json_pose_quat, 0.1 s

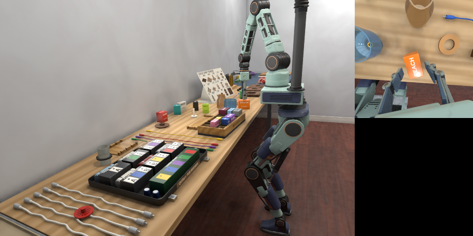R 275 -211 859, 0 0 -100, 32 -95 1, 70. Base. Camera -113 1588 1235, 46 -85 -28, -89 -46 -7
{"arm": {"position": [0.275, -0.211, 0.859], "rotation": [0.002, 0.987, 0.164, 0.002], "gripper": 0.070}, "base": [0.000, 0.000, 0.000]}

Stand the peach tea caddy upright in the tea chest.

{"arm": {"position": [0.275, -0.211, 0.839], "rotation": [0.007, 0.986, 0.168, 0.001]}}
